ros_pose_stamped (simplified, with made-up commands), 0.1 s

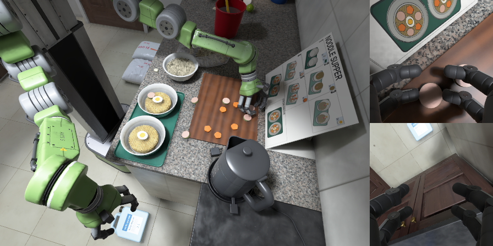R 533 -424 915, 16 -5 -99, 28 96 0, 59, tips 18 -38 147, 18 37 147, -18 37 147, -18 -37 147. L 782 173 820, 50 -28 -82, -48 -88 0, 26, tips 18 22 131, 18 -20 130, -18 -23 131, -18 22 131. Base. Camera 714 -385 1488, -23 46 -86, 89 45 1
right_pose: {position: {x: 0.5334, y: -0.4241, z: 0.9147}, orientation: {x: 0.139, y: 0.987, z: -0.012, w: 0.085}}
right_gripper: {position: 0.0590}
right_thumb: {thumb_x: 0.0184, thumb_y: -0.0378, thumb_z: 0.1468}
right_index: {index_x: 0.0184, index_y: 0.0372, index_z: 0.1468}
right_middle: {middle_x: -0.0184, middle_y: 0.0372, middle_z: 0.1468}
right_ring: {ring_x: -0.0184, ring_y: -0.0372, ring_z: 0.1468}
left_pose: {position: {x: 0.7823, y: 0.1732, z: 0.8197}, orientation: {x: 0.924, y: -0.236, z: 0.292, w: 0.075}}
left_gripper: {position: 0.0262}
left_thumb: {thumb_x: 0.0185, thumb_y: 0.0221, thumb_z: 0.1309}
left_index: {index_x: 0.0184, index_y: -0.0201, index_z: 0.1302}
left_middle: {middle_x: -0.0184, middle_y: -0.0231, middle_z: 0.1310}
left_ring: {ring_x: -0.0184, ring_y: 0.0224, ring_z: 0.1310}
base: {forward: 0.0000, left: 0.0000, turn_left: 0.000}

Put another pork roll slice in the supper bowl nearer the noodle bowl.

right_pose: {position: {x: 0.5340, y: -0.4242, z: 0.9143}, orientation: {x: 0.139, y: 0.987, z: -0.012, w: 0.086}}
right_gripper: {position: 0.0597}
right_thumb: {thumb_x: 0.0184, thumb_y: -0.0376, thumb_z: 0.1468}
right_index: {index_x: 0.0184, index_y: 0.0375, index_z: 0.1468}
right_middle: {middle_x: -0.0184, middle_y: 0.0375, middle_z: 0.1468}
right_ring: {ring_x: -0.0184, ring_y: -0.0376, ring_z: 0.1468}
left_pose: {position: {x: 0.7818, y: 0.1731, z: 0.8186}, orientation: {x: 0.924, y: -0.236, z: 0.291, w: 0.076}}
left_gripper: {position: 0.0230}
left_thumb: {thumb_x: 0.0185, thumb_y: 0.0211, thumb_z: 0.1289}
left_index: {index_x: 0.0184, index_y: -0.0161, index_z: 0.1282}
left_middle: {middle_x: -0.0184, middle_y: -0.0161, middle_z: 0.1280}
left_ring: {ring_x: -0.0184, ring_y: 0.0164, ring_z: 0.1280}
base: {forward: 0.0001, left: 0.0000, turn_left: 0.000}
